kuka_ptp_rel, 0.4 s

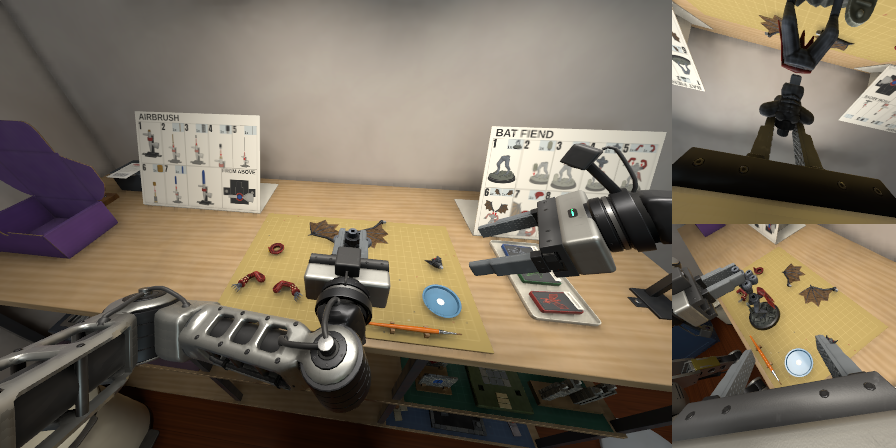R joints -5 76 17 132 101 -65 -19, 370 -233 199, 39 59 -71, 84 -55 0, 85. L joints 50 13 -89 127 -35 -101 76, 410 -28 182, 99 -13 -9, 13 99 0, 26. Torso joints 390. Base. Head 0 40. Camera 125 0 453, 76 0 -64, 0 -100 0

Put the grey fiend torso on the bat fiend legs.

R: PTP_REL {A1 -0.02, A2 -0.04, A3 0.05, A4 -0.01, A5 0.00, A6 -0.04, A7 -0.02}
L: PTP_REL {A1 -0.17, A2 -0.24, A3 -0.35, A4 -0.49, A5 -0.50, A6 -0.18, A7 0.08}
L: GRIP(0.0)
